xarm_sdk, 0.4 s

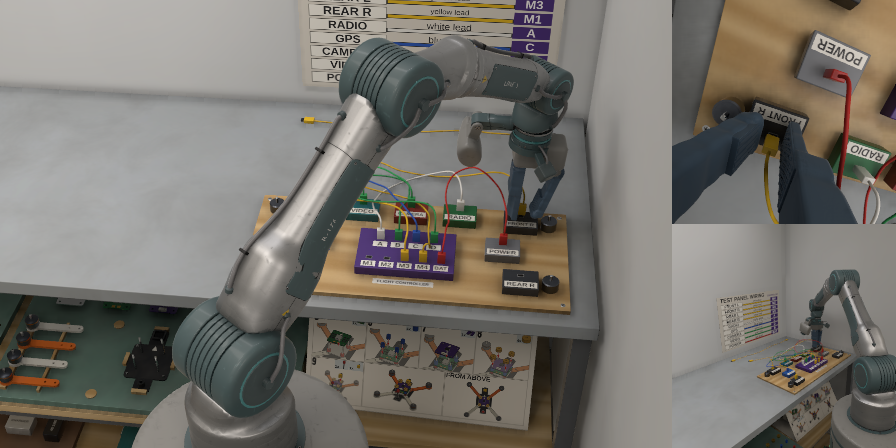R 352 -537 826, -1 7 -100, 31 95 7, 21. Base. Camera -898 60 1964, 74 -16 -65, -24 -97 -3
arm.set_servo_cartesian([352.0, -537.0, 826.4, 176.2, -2.0, 162.3])
arm.set_gripper_position(197)
base.move(0.0, 0.0, 0.0)

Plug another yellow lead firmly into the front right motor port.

arm.set_servo_cartesian([352.7, -538.5, 827.1, 177.1, -8.5, 160.8])
